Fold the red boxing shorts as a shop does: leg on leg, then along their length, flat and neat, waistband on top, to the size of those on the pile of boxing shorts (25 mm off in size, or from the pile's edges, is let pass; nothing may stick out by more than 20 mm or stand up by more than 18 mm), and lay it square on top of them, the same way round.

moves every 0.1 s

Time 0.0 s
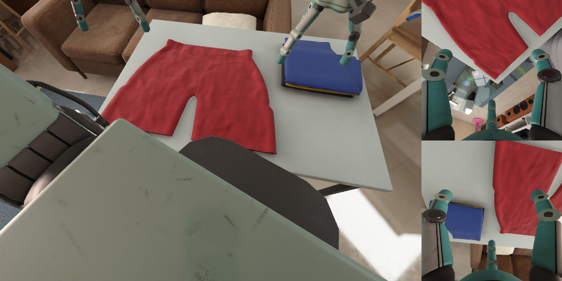C564 R558564341500600500415500553142t500418647i571541647m429541647e591514281 L445556360500600500585500447142t500582647i571459647m429459647e395490306 E532564

R499500499 L498501499
B499501502
B499502509
B499502519
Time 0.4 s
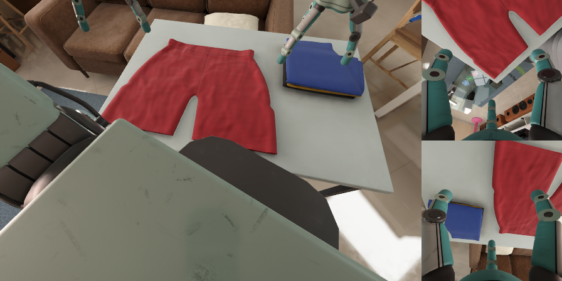C564 R558564342500600500415500553142t500418647i571541647m429541647e591514280 L445556360500600500585500447142t500582647i571459647m429459647e396490308 E532564

B500502530
B500502540
B500501549
B500500557
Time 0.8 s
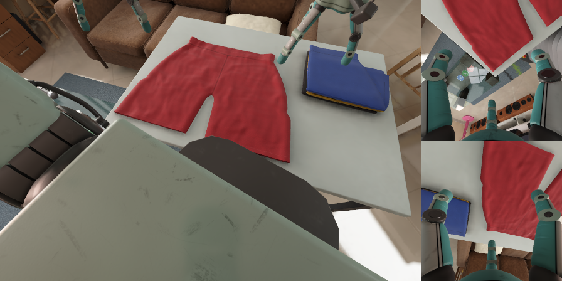C564 R559564342500600500415500553142t500418647i571541647m429541647e594514279 L446556360500600500585500447142t500582647i571459647m429459647e399490309 E532564

B500499565
B500499572
B500498577
L503498499 B500498580
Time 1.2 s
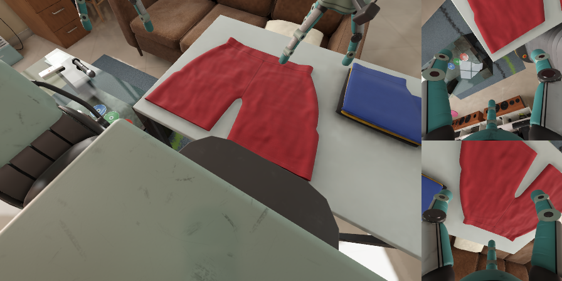C564 R560564342500600500415500553142t500418647i571541647m429541647e596515278 L447556361500600500585500447142t500582647i571459647m429459647e402489311 E532564

R501499498 B500498583
B500499585
B500500585
B500500583
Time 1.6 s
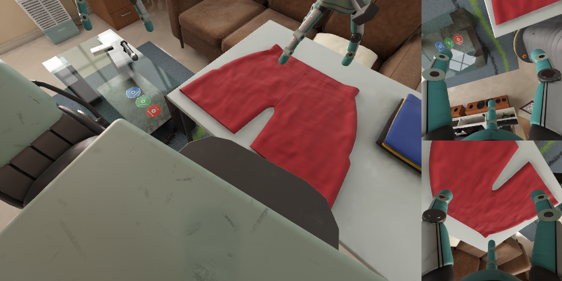C564 R560564342500600500415500553142t500418647i571541647m429541647e596515279 L447556361500600500585500447142t500582647i571459647m429459647e402489312 E532564

B500500580
B500502577
B501503572
B502503566
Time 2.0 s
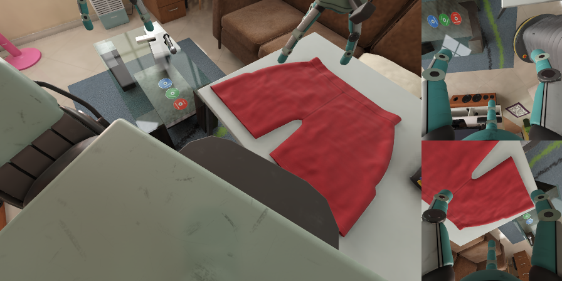C563 R559563345500600500415500553142t500418647i571541647m429541647e593515284 L447555363500600500585500447142t500582647i571459647m429459647e401490316 E532564

B501502558
B501501550
B500500540
B499499530
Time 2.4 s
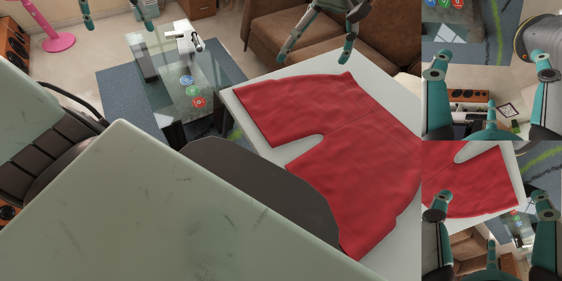C563 R559564346500600500415500553142t500418647i571541647m429541647e591516287 L447556364500600500585500447142t500582647i571459647m429459647e401491316 E532564

B498498520
B499498510
B501502502
B507510499
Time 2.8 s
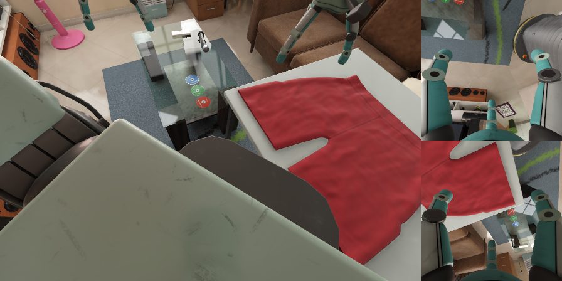C563 R559564346500600500415500553142t500418647i571541647m429541647e590516288 L446556365500600500585500447142t500582647i571459647m429459647e399491316 E532564

B514520499
B521530500
B527539500
B533546501
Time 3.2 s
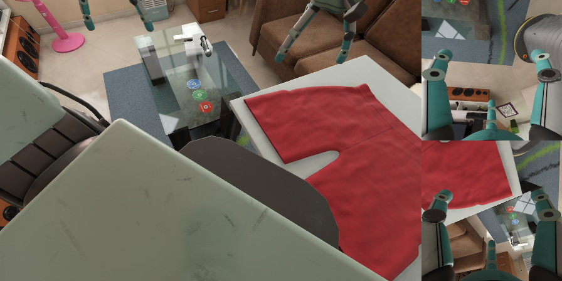C563 R559564347500600500415500553142t500418647i571541647m429541647e590516287 L446556365500600500585500447142t500582647i571459647m429459647e401491314 E532564

B536551501
B538554500
B539555500
B538554500
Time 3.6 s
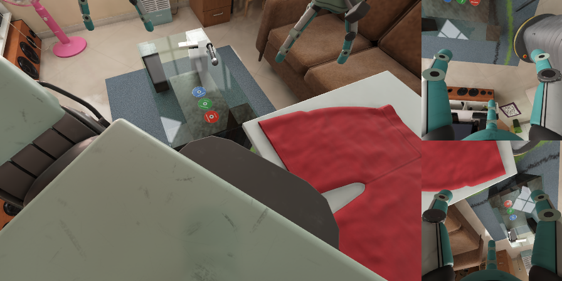C563 R558565346499600500415499553142t500418647i571541647m429541647e588516284 L445556364499600500585501447142t500582647i571459647m429459647e397492311 E532564

B538553498
B534548500
B529544505
B524538506
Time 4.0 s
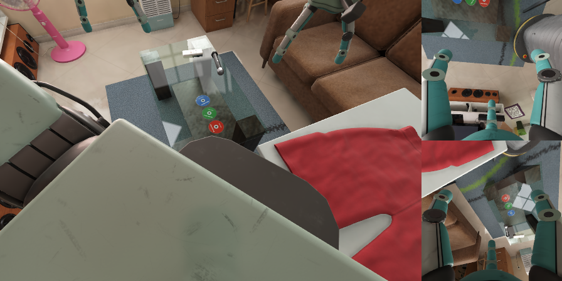C563 R558563345502600500415501552142t500418647i571541647m429541647e594516286 L446557364502600500585499447142t500582647i571459647m429459647e402493313 E532564

B517525500
B511512498
hold
hold
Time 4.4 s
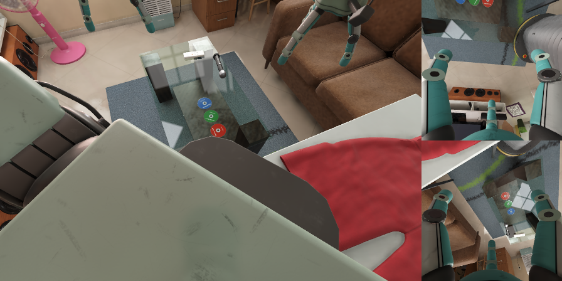C564 R560565344500600500415500553142t500418647i571541647m429541647e592517284 L447557362499600500585500447142t500582647i571459647m429459647e399491313 E532564

hold
hold
hold
hold
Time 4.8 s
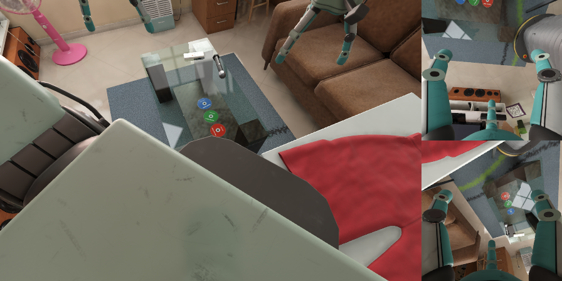C563 R559565346500600500415500553142t500418647i571541647m429541647e591517288 L446557365500600500585500447142t500582647i571459647m429459647e400492316 E532564

hold
hold
hold
hold
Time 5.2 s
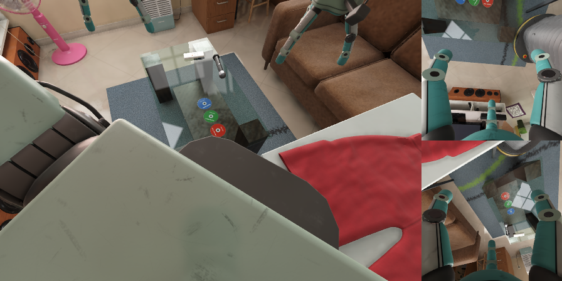C563 R559565346500600500415500553142t500418647i571541647m429541647e591517288 L446557364500600500585500447142t500582647i571459647m429459647e399492316 E532564

hold
hold
hold
R500501502 E496500
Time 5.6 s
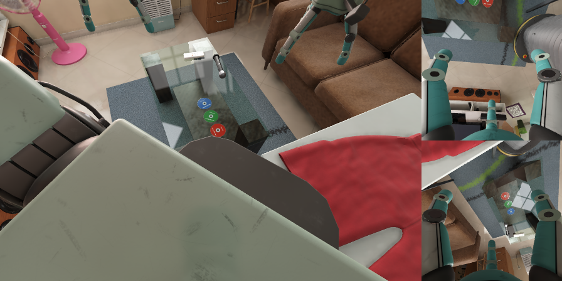C563 R559565346500600500415500553142t500418647i571541647m429541647e591517288 L446557364500600500585500447142t500582647i571459647m429459647e400492315 E532564

L500501501 E478498
E450495
E416491
E385488
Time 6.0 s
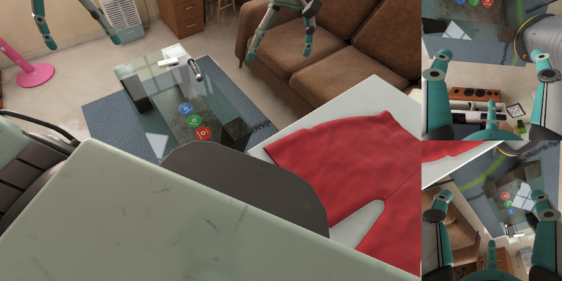C562 R533565355500600500406500533142t500418647i571541647m429541647e577517306 L419557349500600500594500467142t500582647i571459647m429459647e384492291 E519563

E360485
E347484
E344483
E353485
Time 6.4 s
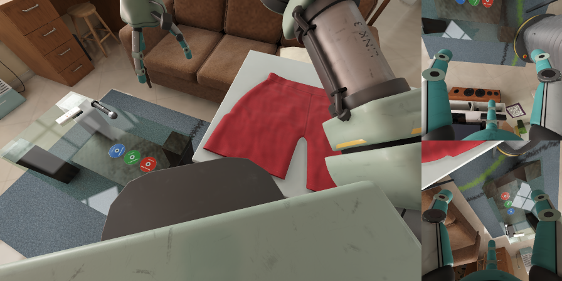C558 R455566350500600500404500471142t500418647i571541647m429541647e519519335 L366558277500600500596500529142t500582647i571459647m429459647e372494210 E483559

E373487
E402490
E438493
hold
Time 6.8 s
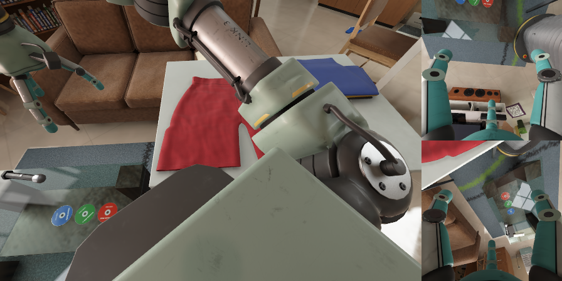C556 R412567321500600500424500435142t500418647i571541647m429541647e477519333 L359559219500600500576500564142t500582647i571459647m429459647e391494160 E460556

hold
hold
hold
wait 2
R499501502t500502500i498499500m502499500 Lt500497500i498501500m502501500
